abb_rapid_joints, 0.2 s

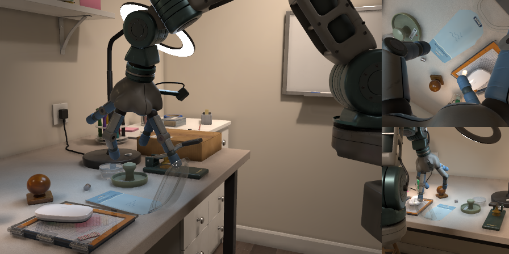R joints 79 -52 27 95 19 44 -79, 468 -451 140, 8 -31 -95, 80 59 -12, 74, tips 0 -47 158, 124 0 138, 0 46 158, -124 0 138. Torso joints 539. Camera 638 340 316, -37 -92 -16, -93 37 0
MoveAbsJ [78.8,-51.8,27.2,94.7,19.1,44.0,-79.3], vmax, fine, tool0;
g_MoveTo 73.7;
Set_thumb [0.0,-46.6,157.8];
Set_index [123.9,0.0,138.2];
Set_middle [0.0,46.1,157.6];
Set_ring [-123.7,0.0,138.5];
Set_torso [538.6];

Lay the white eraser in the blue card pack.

MoveAbsJ [79.9,-53.9,26.0,99.4,18.2,42.0,-76.7], vmax, fine, tool0;
g_MoveTo 73.5;
Set_index [123.5,0.0,138.5];
Set_middle [0.0,45.8,157.5];
Set_ring [-123.6,0.0,138.5];
